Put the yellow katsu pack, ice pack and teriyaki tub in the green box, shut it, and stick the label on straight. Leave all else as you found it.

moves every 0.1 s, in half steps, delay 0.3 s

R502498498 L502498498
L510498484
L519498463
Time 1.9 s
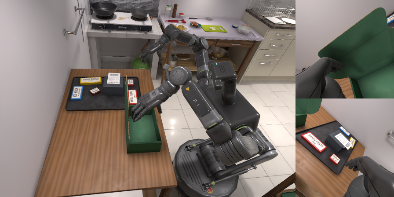C543 R523664515500600499403500475096t515488623i521606624m504606625r487607622l472604602e608648557 L512646383500600500597500525096t515512623i521394624m504394625r487393622l472396602e585633337

L524498435
R504496498 L526498417
L522498417
L514498434
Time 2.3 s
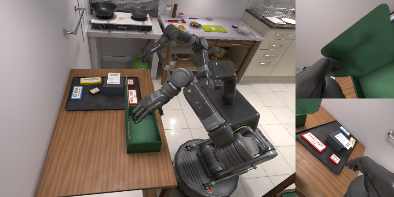C543 R523664515500600499403500475096t515488623i521606624m504606625r487607622l472604602e608648557 L514646381500600500597500525096t515512623i521394624m504394625r487393622l472396602e586633335

L509498460e517504479
L505498480
hold
hold
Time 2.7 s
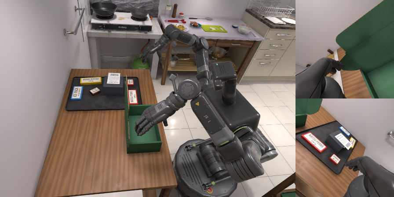C543 R523664515500600499403500475096t515488623i521606624m504606625r487607622l472604602e608648557 L517646365500600500597500525096t515512623i521394624m504394625r487393622l472396602e591637325

hold
hold
hold
L504496498
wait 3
R504494500 L504496498
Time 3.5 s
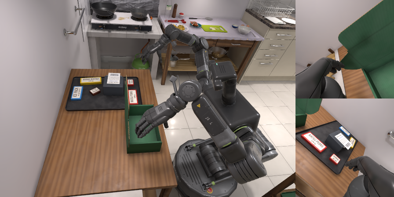C543 R523664515500600499403500475096t515488623i521606624m504606625r487607622l472604602e608648557 L518646364500600500597500525096t515512623i521394624m504394625r487393622l472396602e593637324

R506486500500500502500e496496504 L506486500500500502500e492502502
R508472500e494488508 L508470500e488498504
R508456500e496472510 L510454502e488486510
R506446500500500502500e496454506 L508444500500500502500e492474514
R506438500e500442504 L506438500e493468520
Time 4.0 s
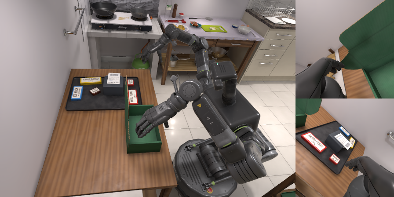C543 R523663515500600499403500475096t515488623i521606624m504606625r487607622l472604602e608648558 L518645364500600500597500525096t515512623i521394624m504394625r487393622l472396602e593637324

R504440498e502438504 L504440498e495464520
R502448498e504440504 L502450498e499462518
R500452498e504440504 L502454498e503462516
R502452498e506440502 L502454500e505460514
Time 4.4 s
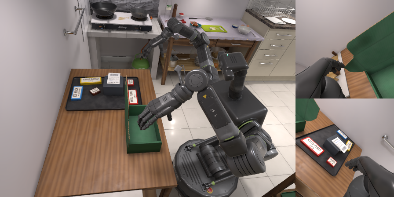C543 R524652515499600499403499475096t515488623i521606624m504606625r487607622l472604602e608640559 L519633364498600500597502525096t515512623i521394624m504394625r487393622l472396602e591632326

R502450500e508440502 L502452498e505460516
R502454498e508442502 L502454498e505462514
R502454498e506442502 L502456498e503464516
R500454498e506440500 L500456498e503462516
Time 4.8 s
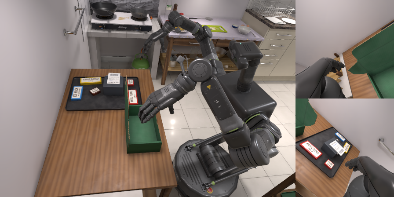C543 R524644515499600499403499475096t515488623i521606624m504606625r487607622l472604602e609629559 L519625364499600500597501525096t515512623i521394624m504394625r487393622l472396602e592625329

R500454498e506440500 L500456498e503462516
R500454498e506440500 L500456498e503462518
R502454498e506440500 L500456498500500500500e503462518
R500452498500500500500e504440498 L500456496e501464520
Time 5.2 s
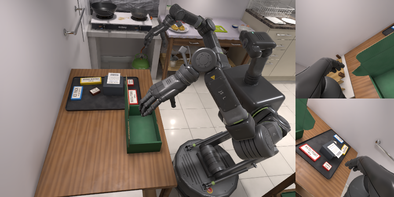C543 R524634516499600499403499475096t515488623i521606624m504606625r487607622l472604602e610617560 L519616364499600500597501525096t515512623i521394624m504394625r487393622l472396602e593617332

R500456498e502442498 L500458496e499466520
R500462496e500448500 L498464498500500500500e497472518
R500470498500500500500e500454502 L498474498500500498500e497478514
R500482498500500498500e498472502 L498486498e493492512
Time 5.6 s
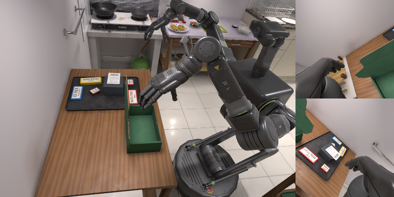C543 R523626515499600499403499475096t515488623i521606624m504606625r487607622l472604602e611605559 L519607364499600500597501525096t515512623i521394624m504394625r487393622l472396602e593610335

R500494498 L500496498e491504510
hold
hold
hold
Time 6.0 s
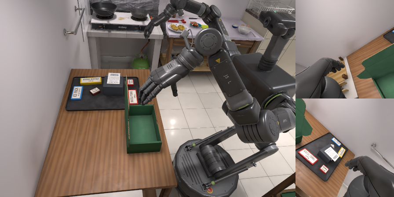C543 R523621515500600499403500475096t515488623i521606624m504606625r487607622l472604602e611596559 L518603364500600500597500525096t515512623i521394624m504394625r487393622l472396602e593605338

hold
hold
B501495505
B504486512
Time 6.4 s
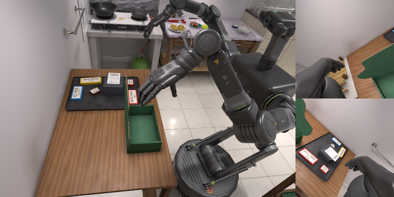C543 R523622515501600499403500475096t515488623i521606624m504606625r487607622l472604602e611596559 L517604364500600500597500525096t515512623i521394624m504394625r487393622l472396602e592607339

B508475522
B511465530
B514456539
B517449545
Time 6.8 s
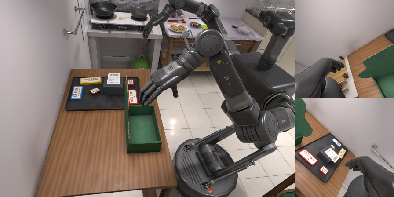C543 R520621514500600499404500473096t515488623i521606624m504606625r487607622l472604602e608596561 L518603363500600500596500527096t515512623i521394624m504394625r487393622l472396602e592606340

B519445549
B520442552
B521440554
B520440553
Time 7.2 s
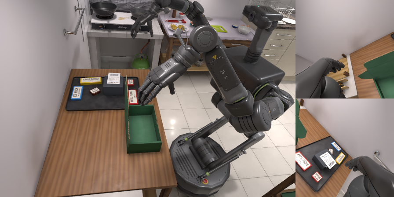C543 R500621516500600499408500462096t515488623i521606624m504606625r487607622l472604602e585596570 L516603365500600500592500538096t515512623i521394624m504394625r487393622l472396602e593606349

B519443550
B518447547
B516453542
B513460536
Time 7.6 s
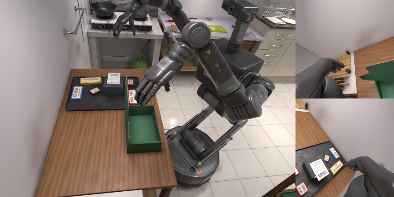C543 R475622513501600499414500448096t515488623i521606624m504606625r487607622l472604602e551596579 L513603367500600500586500552096t515512623i521394624m504394625r487393622l472396602e592606362

B510469528
B506479519
B503490509
hold
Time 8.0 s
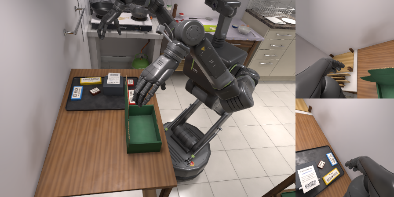C543 R456622507501600499421500439096t515488623i521606624m504606625r487607622l472604602e522595583 L511604367500600500579500561096t515512623i521394624m504394625r487393622l472396602e590607372

hold
hold
hold
hold
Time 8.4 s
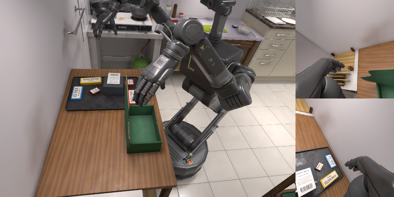C543 R452621506501600499423500437096t515488623i521606624m504606625r487607622l472604602e514595583 L511603367500600500577500563096t515512623i521394624m504394625r487393622l472396602e589607374

hold
hold
hold
hold
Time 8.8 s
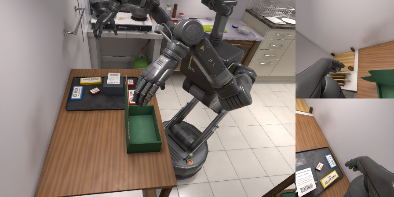C543 R452622506501600499423500437096t515488623i521606624m504606625r487607622l472604602e514596583 L510604367500600500577500563096t515512623i521394624m504394625r487393622l472396602e589606375

hold
hold
E502512
E505537
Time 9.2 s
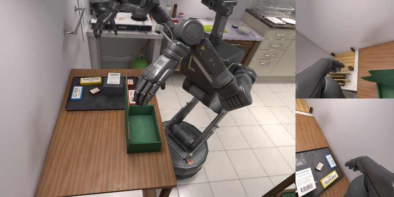C543 R452621506501600499423500437096t515488623i521606624m504606625r487607622l472604602e514596583 L511603367500600500577500563096t515512623i521394624m504394625r487393622l472396602e589606375

E510572
E514604
E517624
E518627
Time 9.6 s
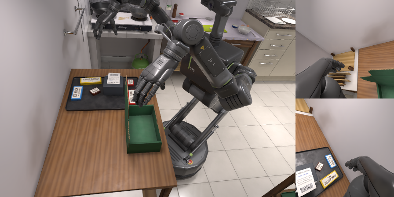C543 R452621506501600499423500437096t515488623i521606624m504606625r487607622l472604602e514596583 L511603367500600500577500563096t515512623i521394624m504394625r487393622l472396602e589606375

E516611
E511580
hold
hold
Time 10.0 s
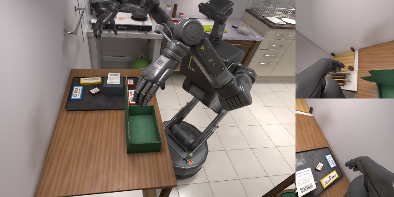C543 R452621506501600499423500437096t515488623i521606624m504606625r487607622l472604602e514596583 L511603367500600500577500563096t515512623i521394624m504394625r487393622l472396602e589606375

hold
hold
hold
hold
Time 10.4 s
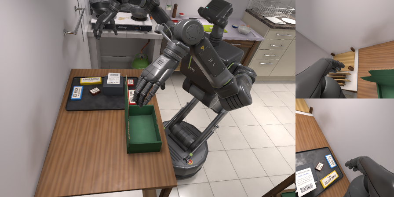C543 R452621506501600499423500437096t515488623i521606624m504606625r487607622l472604602e514596583 L511603367500600500577500563096t515512623i521394624m504394625r487393622l472396602e589606375

hold
R502498501
R497500510
R486504527
R476510546498500499500e500534518
R465520563496498498500e498546521
R455536576496494498500e496564525
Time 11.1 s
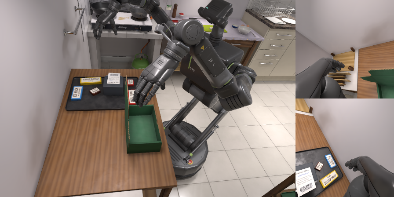C543 R452622507501600499423500437096t515488623i521606624m504606625r487607622l472604602e514596583 L511603367500600500577500563096t515512623i521394624m504394625r487393622l472396602e589606375

R452552583497492496500e491578522
R451572580498486495500e484588514
R450590569498482495500e478594504
R453610550499474493500e468602492
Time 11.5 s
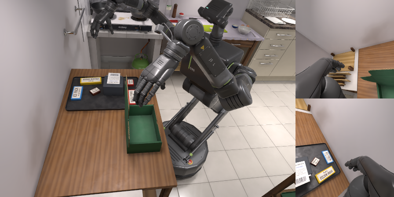C543 R444627520502600497424499435096t515488623i521606624m504606625r487607622l472604602e513605587 L511603367500600500577500563096t515512623i521394624m504394625r487393622l472396602e589606375

R460620524500466491500e460600477
R464624495502458492500e454592458
R470624466503452495500e448588441
R475614439504446497500e444576425
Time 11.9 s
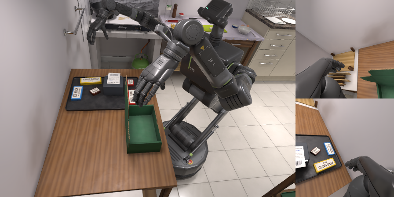C543 R434646532507600496434501425096t515488623i521606624m504606625r487607622l472604602e509623588 L511603367500600500577500563096t515512623i521394624m504394625r487393622l472396602e589607375

R483598421504442500500e443560415
R488578408504440505500e444542409
R492558403505442507500e449528408
R494538404506444510500e456514409
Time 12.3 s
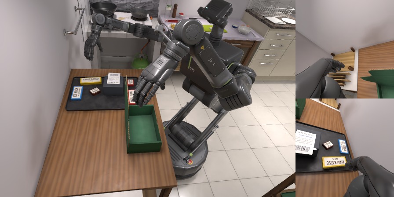C543 R428669525511599500461504408096t515488623i521606624m504606625r487607622l472604602e499640578 L511603367500600500577500563096t515512623i521394624m504394625r487393622l472396602e589606375

R497524412506448510500e462500414
R499512425506456510500e469492427
R501504439507464508500e476490438
R501498455505474507500e484492453
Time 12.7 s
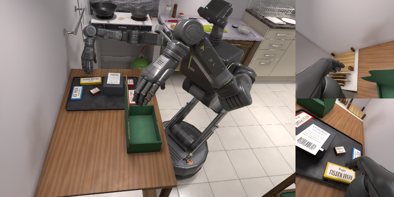C543 R426680507506600507499507400096t515488623i521606624m504606625r487607622l472604602e489646560 L511603367500600500577500563096t515512623i521394624m504394625r487393622l472396602e589606375

R501494473502484505500e491494470
Re497496489
R504498497
R504498500500500500500
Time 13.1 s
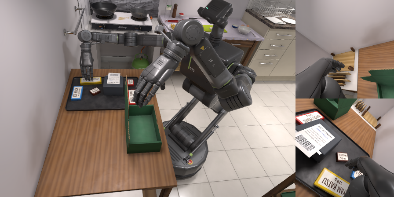C543 R425681496498599511520511403096t515488623i521606624m504606625r487607622l472604602e485644548 L511604366500600500577500563096t515512623i521394624m504394625r487393622l472396602e589606375

hold
R503496499
R503500499t500504501i500496501m500496500r500496500l500497502
R503508499t500510501i500490501m500490500r500490500l500493504
R503518499t500511501i500488501m500488500r500488500l500491504
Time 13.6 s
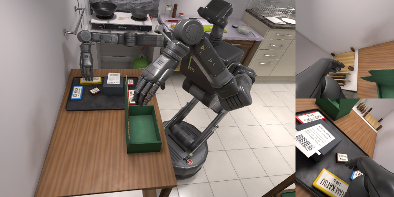C543 R425681495497599511522511403096t515488623i521606624m504606625r487607622l472604602e484644547 L511603367500600500577500563096t515512623i521394624m504394625r487393622l472396602e589606375

R502520501t500506500i500495500m500489500r500490500l501492504
R502522501t500505500i500496500m500495500r500495500l500498501
R504520500i500499500m500499500r500497500l500498501
R504522500t500514501i500493501m500498500r500499500
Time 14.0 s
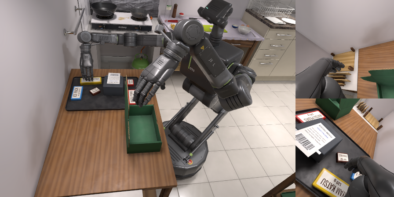C543 R425683495498599511522511403084t515497624i521595626m504597625r488597622l472597606e484645547 L511603367500600500577500563096t515512623i521394624m504394625r487393622l472396602e589606375

R503520499t500502500i500498500m500499500
R502522501t500507500i500497500m500497500
R503522499t500495499i500502499m499500500
R504524500m500501500
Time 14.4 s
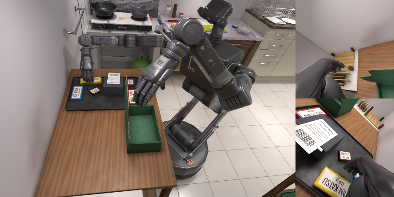C543 R425688495498599511522511403072t515504625i521591626m504592625r488592622l472593608e485647547 L511603367500600500577500563096t515512623i521394624m504394625r487393622l472396602e589606375

R505526496498500499500m500501500
R505520491496500500500
R507510483490500497500
R507498479488500498500
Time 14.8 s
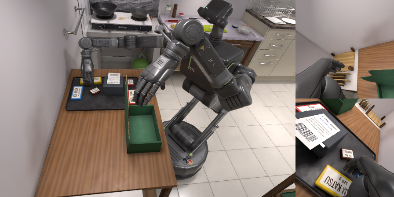C543 R425693495498599511522511403071t515505624i521590625m504591625r488592622l472593608e485649547 L511603367500600500577500563096t515512623i521394624m504394625r487393622l472396602e589606375

R509492475486500497500
R507492479488500498500t500502501
R507494488
R505496496t500503501
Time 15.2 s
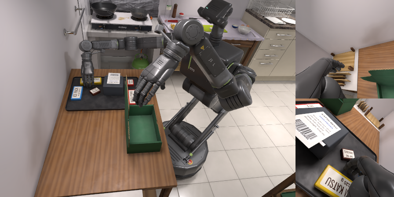C543 R425696492499600506522506403075t515501624i521591625m504591625r488592622l472593608e485651546 L511603367500600500577500563096t515512623i521394624m504394625r487393622l472396602e589606375

hold
Rt500503500
hold
hold
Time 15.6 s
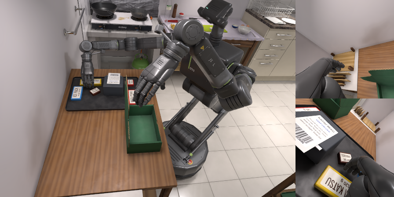C543 R426695489500600500522500403075t515501625i521591625m504591625r488592622l472593608e486651546 L511603367500600500577500563096t515512623i521394624m504394625r487393622l472396602e589606375

hold
R504496500t500499500
hold
hold
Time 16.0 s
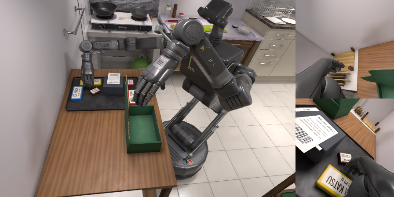C543 R426695489500600500522500403072t515504625i521591625m504591625r488592622l472593608e486652546 L511603367500600500577500563096t515512623i521394624m504394625r487393622l472396602e589606375

hold
R502496505500504500500
R499496511499508502500
R499506511499508502500
R500514504
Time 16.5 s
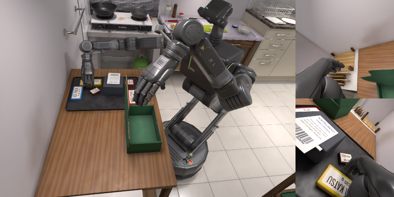C543 R426695489500600500522500402073t515503625i521591625m504591625r488592622l472593608e486652546 L511603367500600500577500563096t515512623i521394624m504394625r487393622l472396602e589606375

R502514501
R503504499
hold
hold
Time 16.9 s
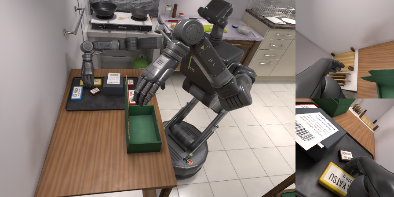C543 R426697491500600500518500402073t515503625i521591625m504591625r488592622l472593608e487652548 L511603367500600500577500563096t515512623i521394624m504394625r487393622l472396602e589606375

hold
Rt500504500i500494500m500495500r500495500l500492501
hold
Rt500504500i500494500m500495500r500495500l500493501
Rt500504500i500494500m500495500r500495500l500494500
Ri500494500m500495500r500495500l500494500
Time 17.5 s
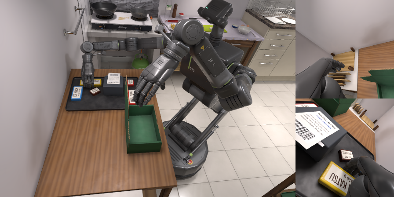C543 R426698491500600500518500402071t515504625i521589625m504590625r488590622l472590609e487653548 L511603367500600500577500563096t515512623i521394624m504394625r487393622l472396602e589606375

Rt500504500i500495500m500495500r500495500
Rt500504500i500501500m500495500r500495500l500495500
Rt500499500m500495500r500495500l500494500
Rt500502500i500498500m500499500r500495500l500499500
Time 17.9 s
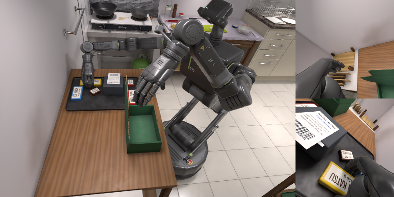C543 R426698491500600500518500402058t515509625i521582625m504583625r488583622l472580609e487653548 L511603367500600500577500563096t515512623i521394624m504394625r487393622l472396602e589606375

Rt500508500i500494500r500499500
Rt500515499i500492500m500499499r500499500
Rm500498499
R503494499t500514498i500492499m500496499l500499500
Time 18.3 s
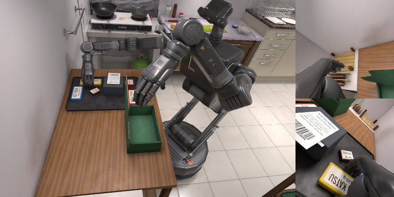C543 R426697491500600500518500402057t516508625i521582625m504579626r488578622l472575609e487653548 L511603367500600500577500563096t515512623i521394624m504394625r487393622l472396602e589606375

R503488499m500495499
R503476499
R503462499t499514499
R503454499
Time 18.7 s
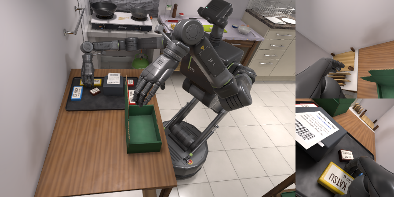C543 R426697491500600500518500402054t516511625i521580626m504580625r487579622l472577609e487653548 L511603367500600500577500563096t515512623i521394624m504394625r487393622l472396602e589606375

R503452499
R503460499
R504476500
hold
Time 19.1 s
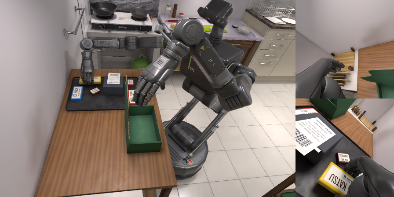C543 R426691491500600500518500402054t515511624i521579625m504579625r487579622l472576609e486651548 L511603367500600500577500563096t515512623i521394624m504394625r487393622l472396602e589606375

hold
hold
R503480477500506500500 L498516487500502504500t500495501i500505501m500506500r500506500l500504502
R508462455500510500500 L492538473499506506500t500489501i500511501m500511500r500511500l500508504
R525440436500514500500e495484493 L484562453499510511500t500489501i500512501m500512500r500512500l500507504
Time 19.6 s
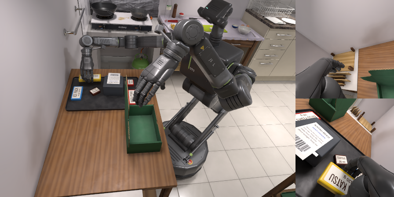C543 R426687491500600500518500402054t515511624i521579625m504579625r487579622l472576609e486649548 L511603367500600500577500563096t515512623i521394624m504394625r487393622l472396602e589606375

R543428437502520501500e499482511 L480574444498514517500t500488500i500512500m500512500r500512500l500505502
R562422447499524502500e505484530 L478578443498516521500t500488500i500511500m500512500r500512500l501506503
R575424456499526502500e509486539 L479580446497518523500t500496500i500499500m500503500r500506500l501507503
R588428467497528501500 L477580445496518525500t500488500i500505500m500504500r500506500l500510502
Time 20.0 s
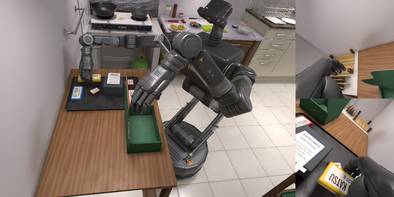C543 R428680482500600500512500401054t515511624i521579625m504579625r487579622l472576609e485648547 L508612361495600499580504560079t515501624i521407626m504406625r488405622l472403606e590612372

R594436473500530500500 L478582443495520527500t500498500i500502500r500502500l500505501
R601442476498532499500 L476582442497520528500t500497500m500505500r500503500l500504500
R603448476498532499500 L477582440497520528500t500497500i500501500m500501500
R607454477498534499500 L477582440498520526500t501480497i500510499m500505499
